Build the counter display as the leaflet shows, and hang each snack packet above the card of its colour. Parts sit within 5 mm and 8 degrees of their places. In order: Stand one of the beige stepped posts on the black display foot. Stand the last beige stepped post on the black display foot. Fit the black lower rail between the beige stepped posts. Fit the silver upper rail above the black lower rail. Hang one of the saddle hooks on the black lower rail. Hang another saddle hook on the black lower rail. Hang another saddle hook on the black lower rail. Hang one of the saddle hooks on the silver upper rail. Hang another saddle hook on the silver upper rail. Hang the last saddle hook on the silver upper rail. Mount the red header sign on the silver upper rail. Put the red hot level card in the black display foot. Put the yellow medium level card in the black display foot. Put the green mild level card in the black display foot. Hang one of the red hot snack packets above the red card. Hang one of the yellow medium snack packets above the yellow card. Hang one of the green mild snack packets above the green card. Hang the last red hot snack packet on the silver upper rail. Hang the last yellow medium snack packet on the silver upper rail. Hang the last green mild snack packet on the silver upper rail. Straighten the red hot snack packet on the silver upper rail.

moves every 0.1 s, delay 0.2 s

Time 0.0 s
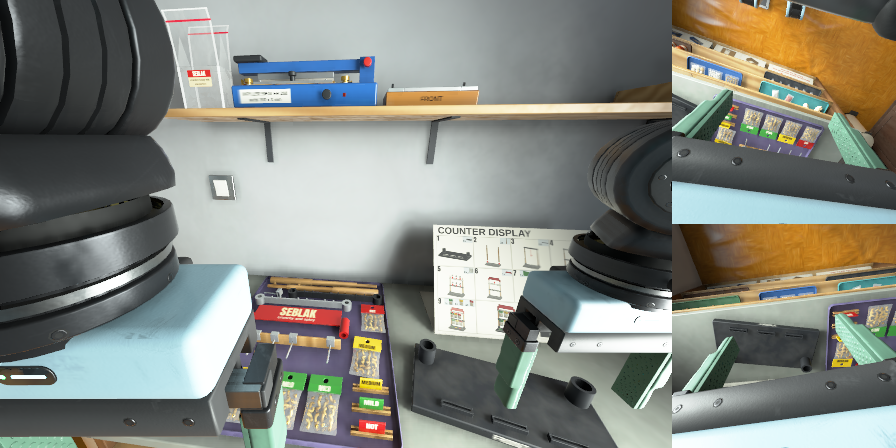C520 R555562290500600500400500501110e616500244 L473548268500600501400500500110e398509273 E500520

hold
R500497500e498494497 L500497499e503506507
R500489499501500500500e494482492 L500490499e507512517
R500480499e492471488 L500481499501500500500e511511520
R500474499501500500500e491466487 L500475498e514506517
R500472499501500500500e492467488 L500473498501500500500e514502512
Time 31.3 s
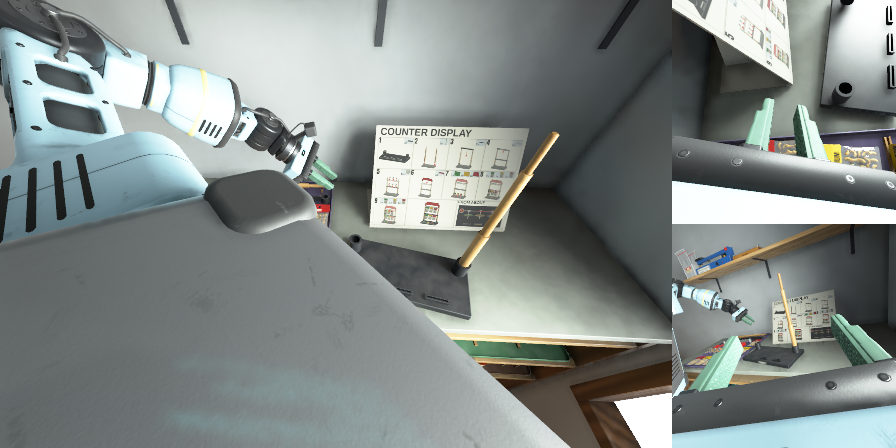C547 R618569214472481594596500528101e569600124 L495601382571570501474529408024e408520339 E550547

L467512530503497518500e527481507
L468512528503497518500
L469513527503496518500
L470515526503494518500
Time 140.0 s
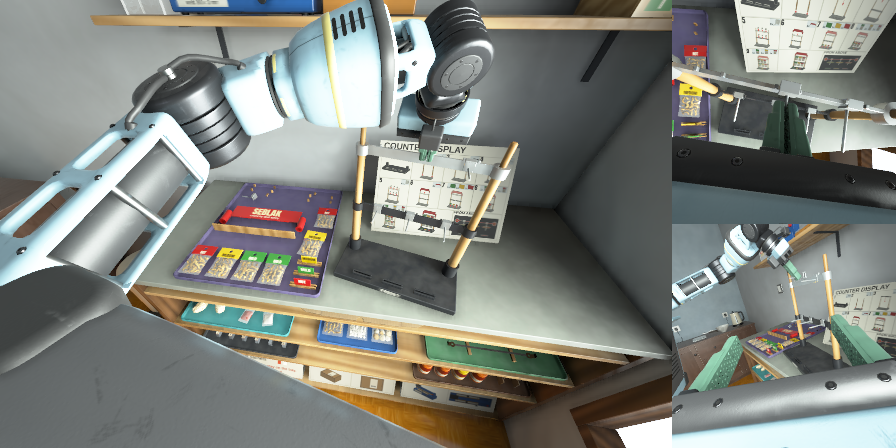C542 R610572274430481569570500571101e611602172 L543554360522584550593498463003e456526325 E521542

L501501502
L500502501
L500503500
L500506500
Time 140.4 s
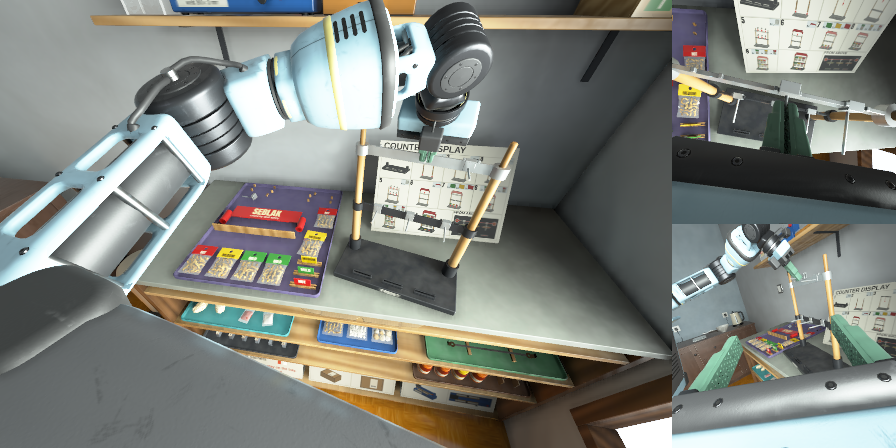C542 R610572274430481569570500571101e611602172 L543555361522584550593498463003e457526325 E521542

L500508499
L499508499
L499507500
L500505500
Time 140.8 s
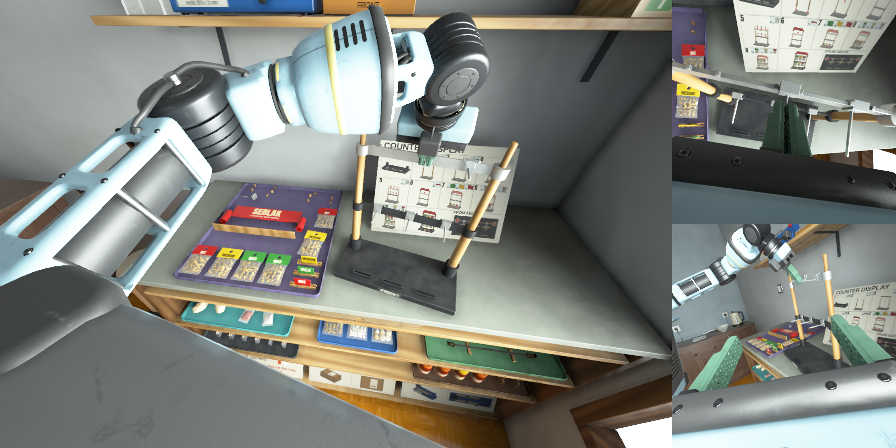C542 R610572274430481569570500571101e611602172 L543558361522584550593498463003e457527325 E521542

hold
hold
L500500499500500500514
hold
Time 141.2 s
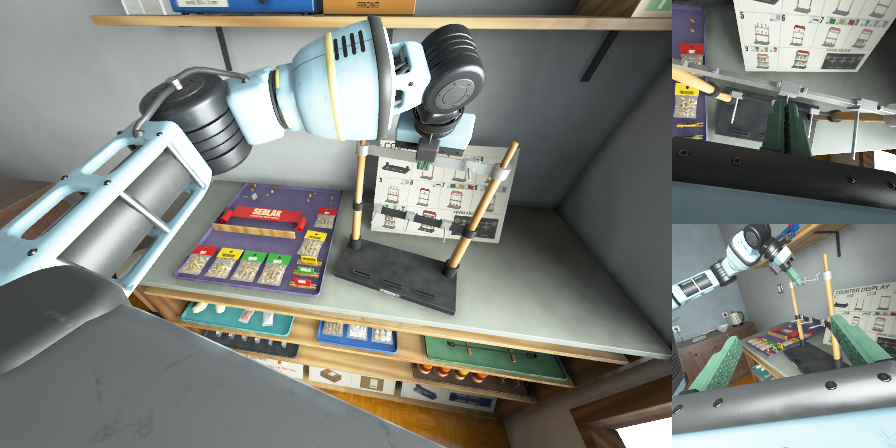C542 R610572274430481569570500571101e612602172 L543560361522584550593498463003e456528326 E521542

hold
L500500501
L500498500
L499495497e498494499
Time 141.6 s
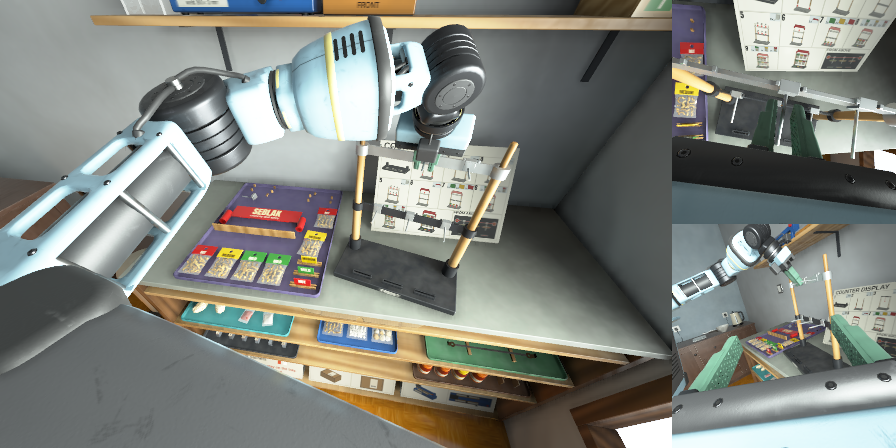C542 R610572274430481569570500571101e611602172 L543560361522584550593498463017e456528326 E521542

L497489493e496491498
L494484491e495490498
L488483490499499499503
L480489490497497499500
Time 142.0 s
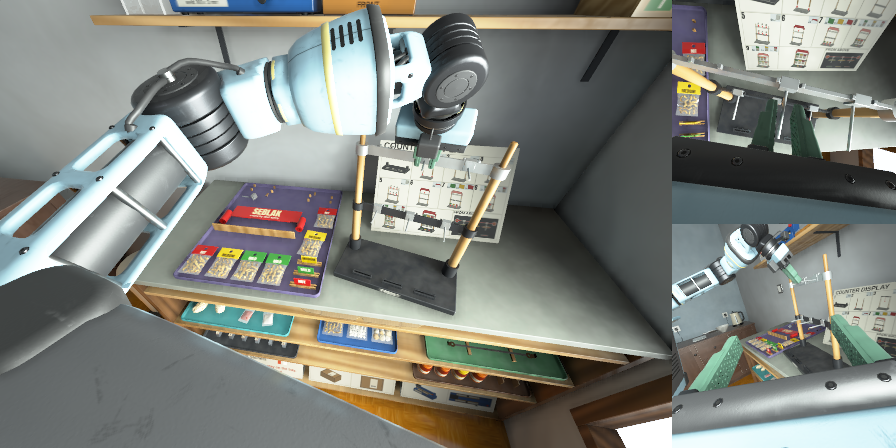C542 R610572274430481569570500571101e611602172 L543557359522584550593498463017e455526325 E521542

L470496492496496499500
L460506496495495499500
L455515500494495499500
L455520503495496499500
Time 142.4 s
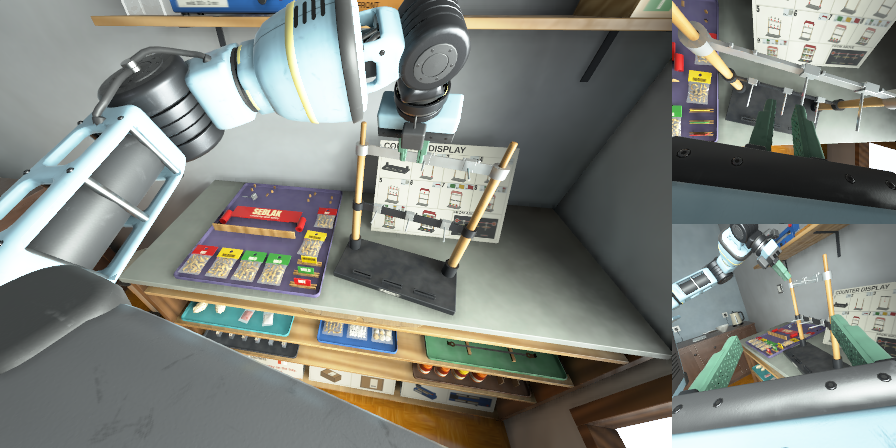C542 R610572274430481569570500571101e611602172 L532553355521585548594495467020e448524326 E521542

L456524504495496499504e457514501
L457526505495496499500e458514498
L458526506496496499500e459516496
L458527506496496499500e460517494
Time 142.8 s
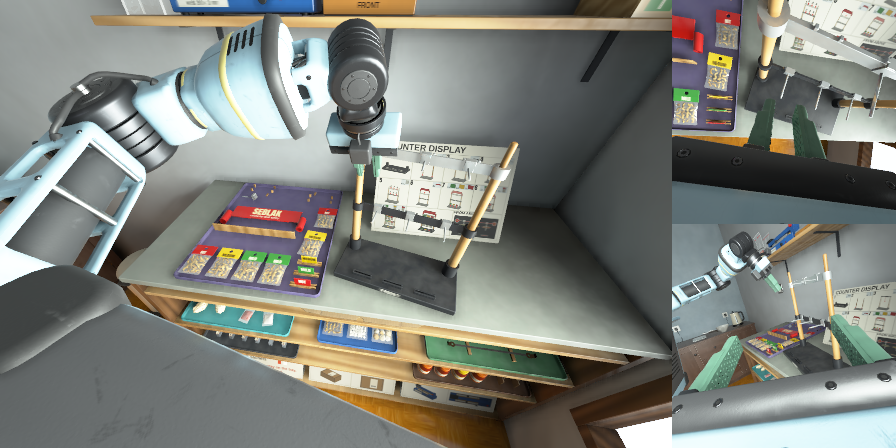C542 R610572274430481569570500571101e611602172 L512562356520588542596491474024e429530328 E521542

L458526506496496500500e462516492
L459524505496496499500e464514489
L466519504496497499500
L476514502497498500500
